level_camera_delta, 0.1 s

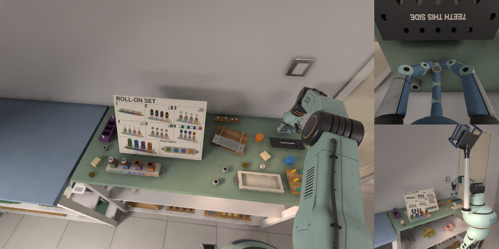R 535 742 546, 0 100 1, -81 -1 59, 16, tips 0 -16 147, 14 9 147, -13 8 147. Base. Camera 1562, 0 78 62, 100 0 0

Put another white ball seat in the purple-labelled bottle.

R500494500500500500484t500503498i495497497m506497497 B500500500
